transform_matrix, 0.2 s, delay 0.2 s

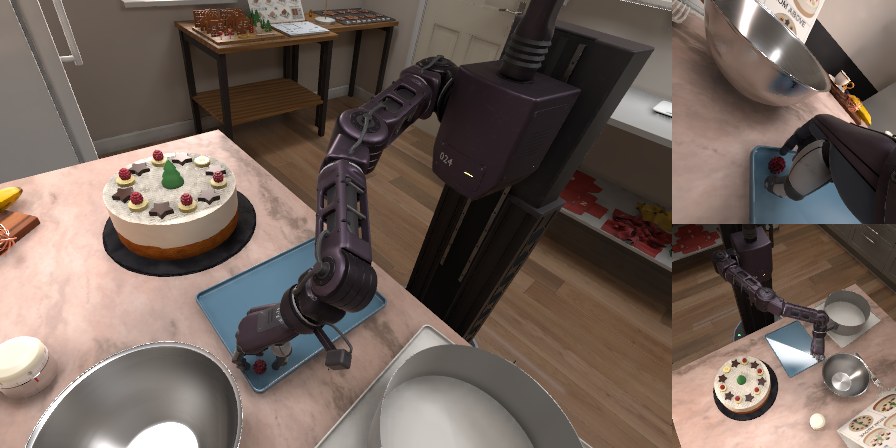R 613 123 22, 3 -1 -100, 89 -46 3, 18, tips 13 18 104, 13 61 105, 6 37 62, -8 34 55, -18 33 50. Base. Camera 705 366 527, -47 -59 -66, -83 54 11
matrix: 0.463 0.886 0.027 0.613 0.886 -0.463 -0.013 0.123 0.001 0.030 -1.000 0.022; gripper: 0.018; thumb: 0.013 0.018 0.104; index: 0.013 0.061 0.105; middle: 0.006 0.037 0.062; ring: -0.008 0.034 0.055; little: -0.018 0.033 0.050
base: 0.000 0.000 0.000

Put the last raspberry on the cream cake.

matrix: 0.463 0.886 0.030 0.613 0.886 -0.463 -0.013 0.123 0.002 0.032 -0.999 0.020; gripper: 0.007; thumb: 0.013 0.026 0.104; index: 0.013 0.051 0.106; little: -0.018 0.033 0.049
